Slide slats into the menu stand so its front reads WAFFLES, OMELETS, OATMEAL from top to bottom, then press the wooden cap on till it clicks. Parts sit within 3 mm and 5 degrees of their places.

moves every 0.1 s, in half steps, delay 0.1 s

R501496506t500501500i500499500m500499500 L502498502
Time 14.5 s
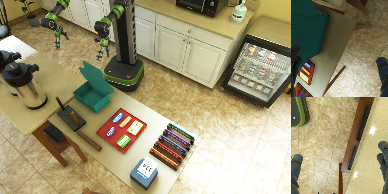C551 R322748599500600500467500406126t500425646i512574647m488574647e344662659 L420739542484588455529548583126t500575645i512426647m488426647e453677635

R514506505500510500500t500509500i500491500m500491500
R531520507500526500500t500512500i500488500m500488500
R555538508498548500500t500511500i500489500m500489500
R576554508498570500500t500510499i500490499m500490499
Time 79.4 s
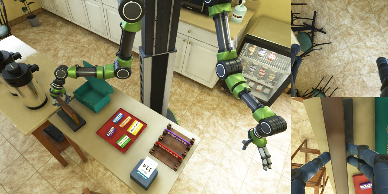C551 R370745433498600499567502574026t500476645i512520647m488520646e468693459 L639732341514588454474548584126t500575645i512426647m488426647e610669434

R502462500
R502438496t500496501m500506500
R503416494
R502402496
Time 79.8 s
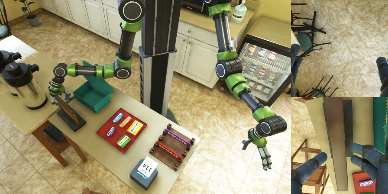C551 R370740433498600498567502574041t500469645i512528647m488527646e468692459 L639732340514588454474548584126t500575645i512426647m488426647e610669434

R502400502
R499414506
R499436510
R499460508
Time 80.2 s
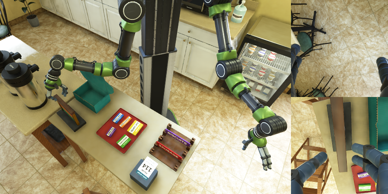C551 R370725433498600498567502574042t500470646i512529647m488529646e465692459 L639732340514588454474548584126t500575645i512426647m488426647e610669434

hold
hold
R502496504
hold
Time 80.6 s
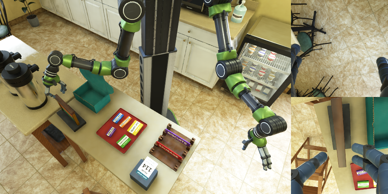C551 R370720433499600498567502574042t500470646i512529647m488529646e464692459 L639732341514588454474548584126t500575645i512426647m488426647e610669434

hold
hold
hold
hold
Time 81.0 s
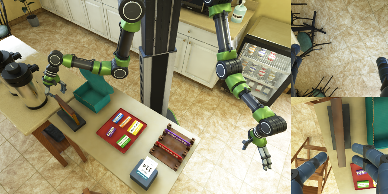C551 R370720433499600498567502574042t500470646i512529647m488529646e464692459 L639732340514588454474548584126t500575645i512426647m488426647e610669434

hold
hold
hold
hold
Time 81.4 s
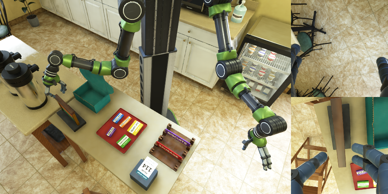C551 R370720433499600498567502574042t500470646i512529647m488529646e464692459 L639732340514588454474548584126t500575645i512426647m488426647e610669434

done
